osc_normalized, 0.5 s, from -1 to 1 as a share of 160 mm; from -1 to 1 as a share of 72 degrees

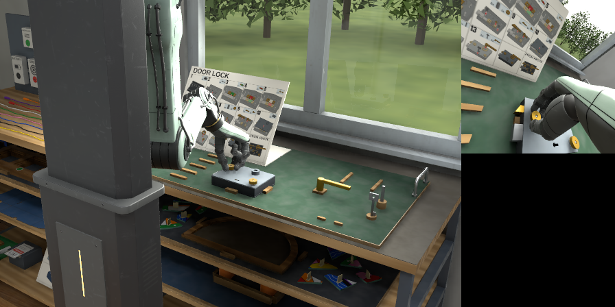R 538 113 64, 1 0 -100, 89 -45 1, 14, tips 18 38 148, 31 72 150, 7 70 150, -13 52 67. Base. Camera -799 -758 735, 78 51 -37, 55 -83 1

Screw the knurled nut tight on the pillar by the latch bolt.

[-0.001, 0.006, 0.000, -0.001, 0.001, -0.189, 1.00, 0.000, 0.000, 0.000, 0.000, 0.000, 0.000, 0.000, 0.000, 0.000, 0.000, 0.000, 0.000, 0.000, 0.000, 0.000]
